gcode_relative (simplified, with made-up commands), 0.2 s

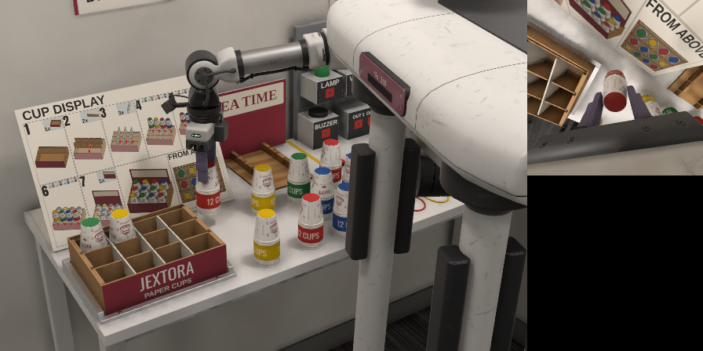R 661 310 130, 0 1 -100, 88 -47 0, 43. Base. Camera -751 534 869, 86 -21 -47, -25 -97 -1

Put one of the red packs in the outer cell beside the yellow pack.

G91 G1 X-9.9 Y14.2 Z36.6 A0.0 B0.0 C0.0 S38.7
